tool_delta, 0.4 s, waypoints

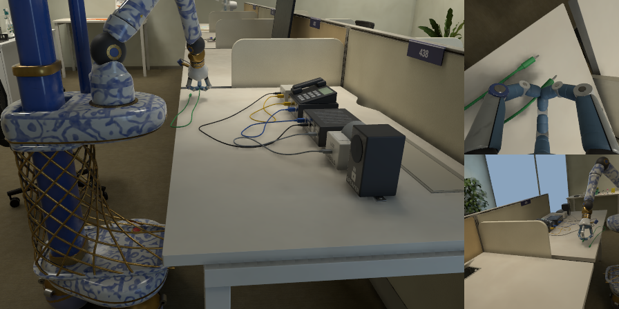R -144 406 1795, 0 83 56, 86 -28 42, 2, tips 0 -9 133, 6 3 129, -8 7 133. Base. Camera 1195, 0 37 93, 100 0 0

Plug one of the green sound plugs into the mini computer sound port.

R504508477498504500498t500507495i495497497m509493492 B500500500
